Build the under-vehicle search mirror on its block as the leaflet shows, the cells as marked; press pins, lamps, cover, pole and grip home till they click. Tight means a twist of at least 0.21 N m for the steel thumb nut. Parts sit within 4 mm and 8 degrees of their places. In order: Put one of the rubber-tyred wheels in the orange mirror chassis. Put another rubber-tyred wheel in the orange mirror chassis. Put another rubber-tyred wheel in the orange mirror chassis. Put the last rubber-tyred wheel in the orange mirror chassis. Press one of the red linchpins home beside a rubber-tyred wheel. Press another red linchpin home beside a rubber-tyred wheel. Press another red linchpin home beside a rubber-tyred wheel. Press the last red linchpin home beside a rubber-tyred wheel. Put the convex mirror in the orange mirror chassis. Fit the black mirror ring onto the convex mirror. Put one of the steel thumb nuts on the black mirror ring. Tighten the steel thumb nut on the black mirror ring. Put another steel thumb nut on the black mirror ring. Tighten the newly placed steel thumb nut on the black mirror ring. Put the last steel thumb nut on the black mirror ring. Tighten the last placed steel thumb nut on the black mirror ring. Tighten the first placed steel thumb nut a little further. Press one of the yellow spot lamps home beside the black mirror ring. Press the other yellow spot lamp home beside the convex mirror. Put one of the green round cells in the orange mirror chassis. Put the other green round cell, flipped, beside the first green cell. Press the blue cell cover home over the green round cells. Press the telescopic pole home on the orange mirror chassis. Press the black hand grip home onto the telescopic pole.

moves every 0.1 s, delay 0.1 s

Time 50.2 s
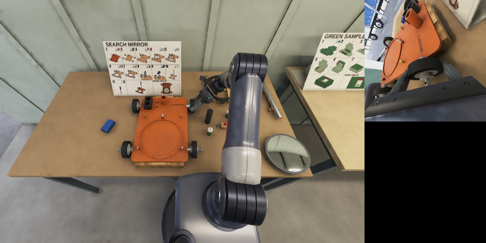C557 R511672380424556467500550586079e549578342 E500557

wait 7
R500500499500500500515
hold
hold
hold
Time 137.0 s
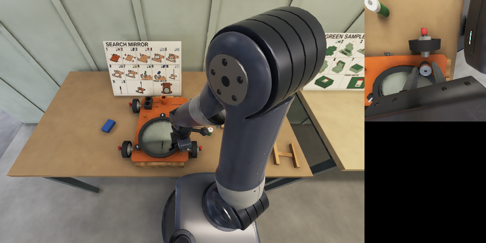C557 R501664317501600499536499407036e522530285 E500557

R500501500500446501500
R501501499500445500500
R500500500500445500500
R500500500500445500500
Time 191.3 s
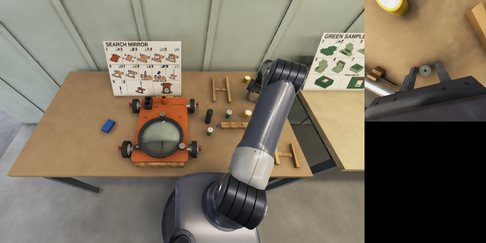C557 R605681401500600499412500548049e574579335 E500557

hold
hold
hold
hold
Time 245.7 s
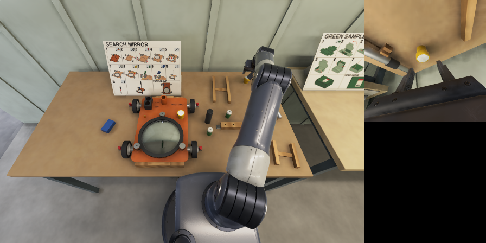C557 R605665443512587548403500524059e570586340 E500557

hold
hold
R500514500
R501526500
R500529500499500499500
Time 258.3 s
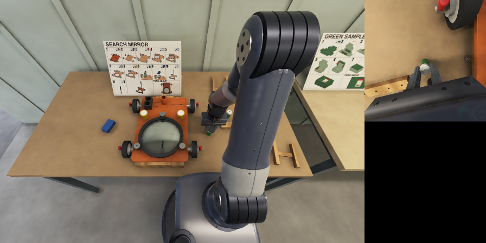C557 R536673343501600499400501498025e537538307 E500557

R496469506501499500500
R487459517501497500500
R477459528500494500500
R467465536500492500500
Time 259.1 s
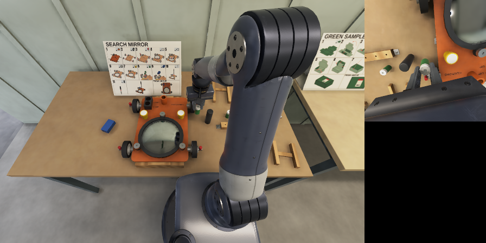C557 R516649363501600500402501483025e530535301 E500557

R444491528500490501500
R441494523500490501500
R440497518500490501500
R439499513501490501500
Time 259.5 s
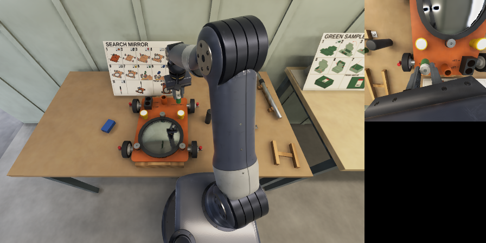C557 R492645375501600499405501468025e519542309 E500557

R439501508501490501500
R443504503500491500500
R450506500500492500500
R462509498500494501500
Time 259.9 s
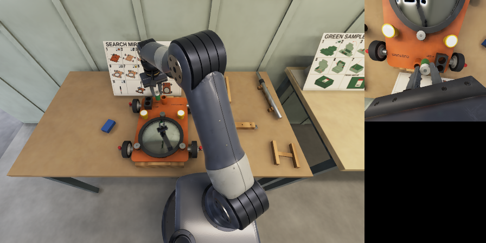C557 R466645379501600499411501455025e506551314 E500557

R475510498500496501500
R489506499
R497502499
hold
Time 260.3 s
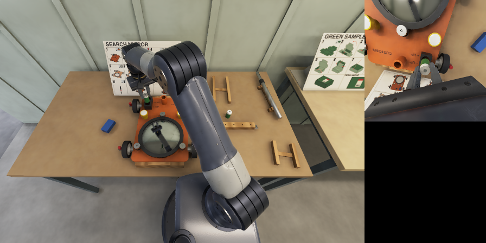C557 R454649379501600499414500449025e499557316 E500557

hold
hold
hold
R502499500
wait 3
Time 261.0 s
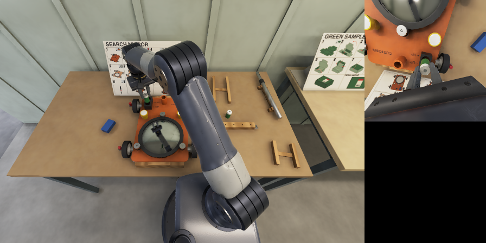C557 R454649379501600499414500449025e499556316 E500557

R500506499
R500512499
R500514499
R500512499
R500507499501500500500
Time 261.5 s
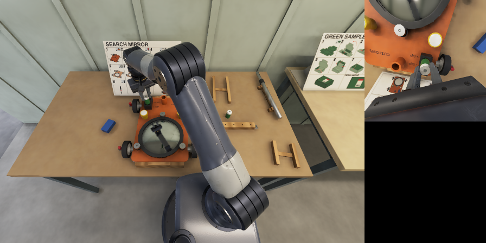C557 R454653378501600499414500449025e499558317 E500557

hold
hold
hold
R501509500
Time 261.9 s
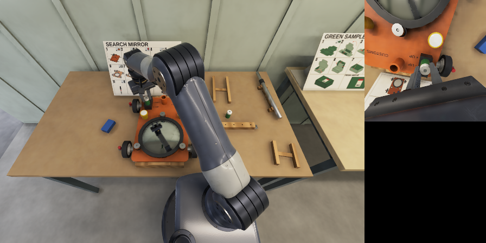C557 R454654378501600500414501449025e498558317 E500557

R501518500
R501517500
R500511499
R500506499
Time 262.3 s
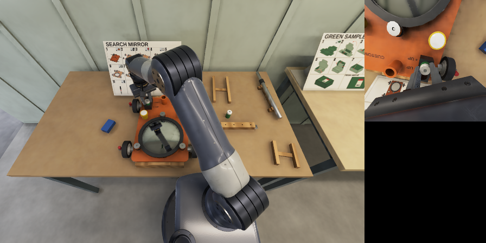C557 R454660378501600500414501449025e497560318 E500557

hold
hold
R501500499500500500510
R501500499500500500509
hold
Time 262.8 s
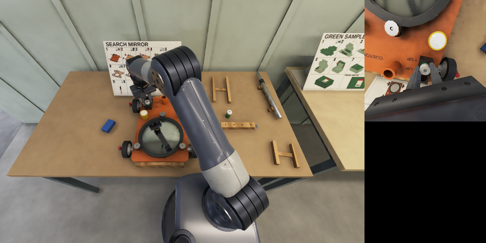C557 R454661378501600500414501449026e497561319 E500557

hold
hold
hold
R503485501499500499500
R510471503
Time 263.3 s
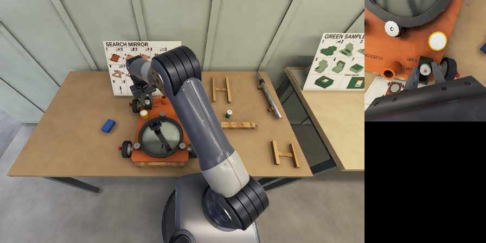C557 R454661378501600500414501449034e497561319 E500557

R530473508497499496500
R551485513495499492503
R562494513493499490500
R564497510492500490500
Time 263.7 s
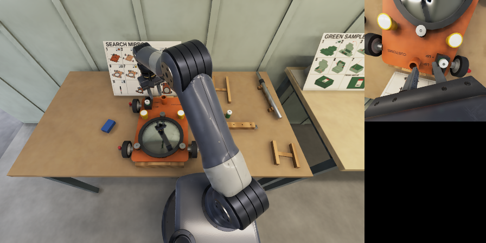C557 R469651383509599495415505448037e503557319 E500557

R566500507492500490500
R566501505491500491500
R566502501490500491500
R565504498490500492504
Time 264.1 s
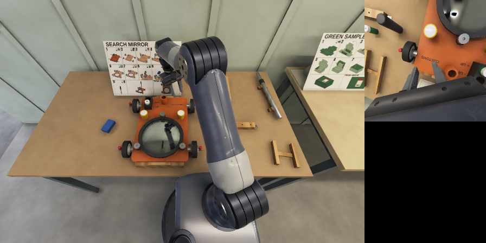C557 R497651386522596482416510447037e512558325 E500557

R566504495489500492500
R565505492488500493500
R563506489487501494500
R563507486487502494503
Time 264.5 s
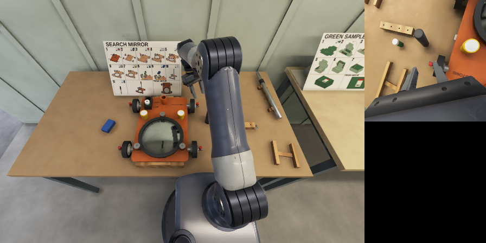C557 R526652384532588466417509445041e522560330 E500557

R561508483487502495500
R560510481486502496500
R554511480487502497500
R545512481489502497500
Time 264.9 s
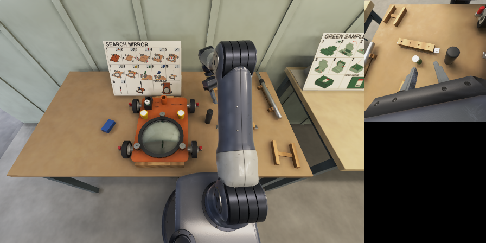C557 R552656376536577448415503447044e534565335 E500557

R533514485492501498500
R521514490494501499500
R509509495
hold
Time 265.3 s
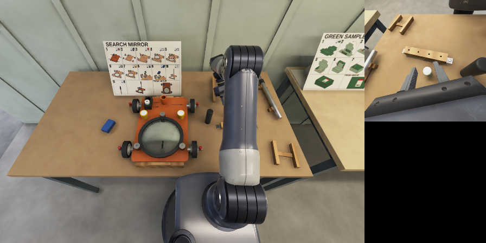C557 R565662371536570438414499449044e541570338 E500557

R500500500
hold
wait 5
R500511498
R500522497
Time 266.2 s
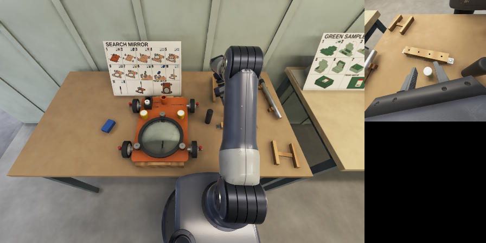C557 R565662371537570439414500448044e542570339 E500557

R500527498
R500526499
R500523500
R500518500
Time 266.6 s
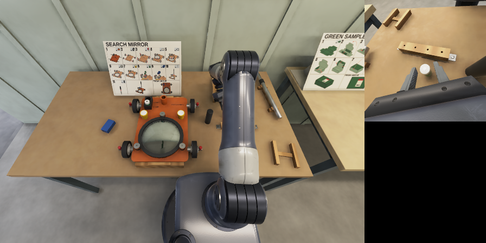C557 R565672370537570438414500449044e542576342 E500557

R500510499
hold
hold
R500501500500500500466
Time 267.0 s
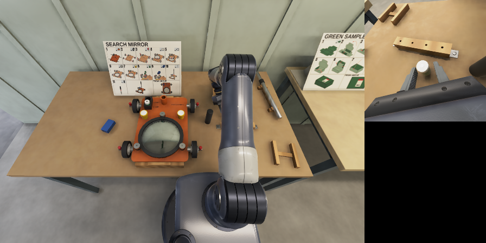C557 R565677370537570439414500448044e542579343 E500557

hold
hold
hold
hold
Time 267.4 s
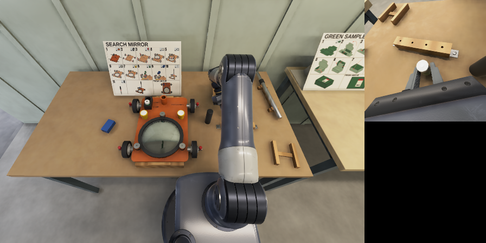C557 R565677370537570438414499448026e542579343 E500557

hold
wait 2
R501495500507500504500
R501491500514500508500
R501492500521500512500
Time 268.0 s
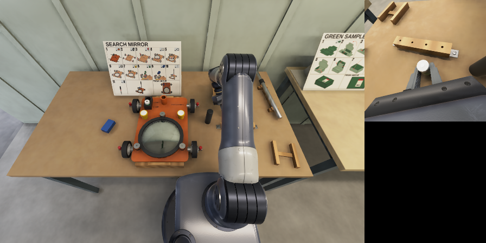C557 R565677370535573441414500448025e542577342 E500557

R500498500527500516500
R499500501530500517500
R499500501530500518500
R498500501530500518500
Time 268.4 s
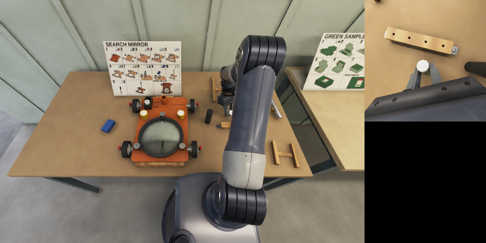C557 R565675370516595473414500448025e548557329 E500557

R498500502529500517500
R500499502524500514500
R501499501519500511500
R499500501516500509500
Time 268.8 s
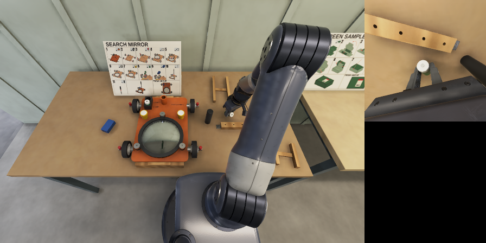C557 R564675371492599513415500448025e556547317 E500557

R499500501515500509500
R500500501515500509500
R500500501514500508500
R499500501514500508500
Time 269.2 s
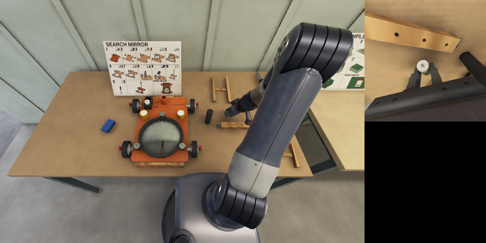C557 R564675371479591535414500448025e561546314 E500557

R499499501514500508500
R500499501515500508500
R501500501515500508500
R501503501511500506500
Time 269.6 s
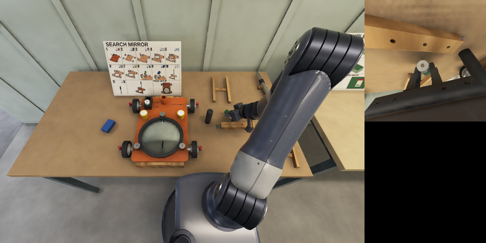C557 R563675371468579552414499449025e568549314 E500557

R501508501506500503500
R500512500
R500512500
hold
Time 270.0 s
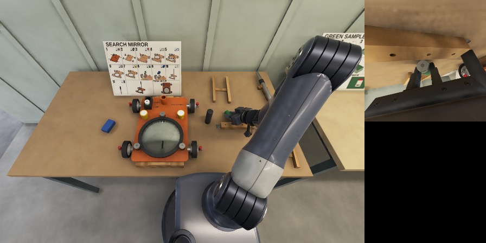C557 R563678371464571560414500449025e574554317 E500557

R500502500500500500517
hold
hold
hold
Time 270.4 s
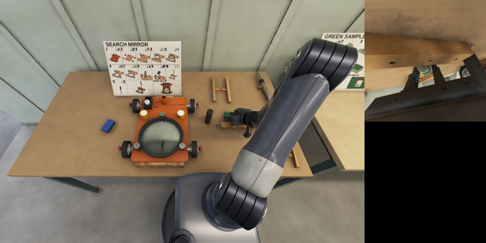C557 R563679372464571560414500449037e574556318 E500557

hold
hold
R499501500491500495500
R498502500483500491500
R498501501482500490500
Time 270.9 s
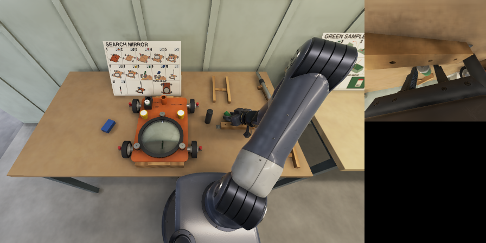C557 R563680371465575556414499449042e572554318 E500557

R500501501484500490500
R500500500484500491500
R499500500485500491500
R500501500484500491500
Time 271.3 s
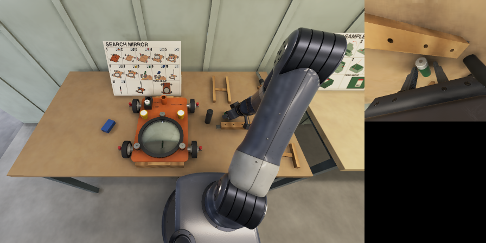C557 R563680372478591536414499448042e563550318 E500557

R500501500484500491500
R501501500484500490500
R500501500483500490500
R500501500478500487500
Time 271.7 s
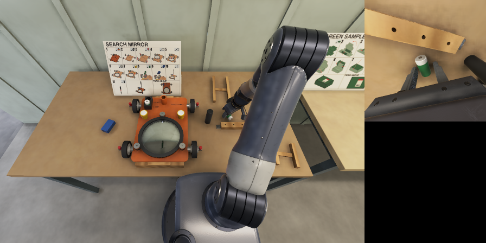C557 R563680373491599514415500448042e556550320 E500557

R500501500472500483500
R500500501469500481500
R500499501469501482500
R500500501471500483500
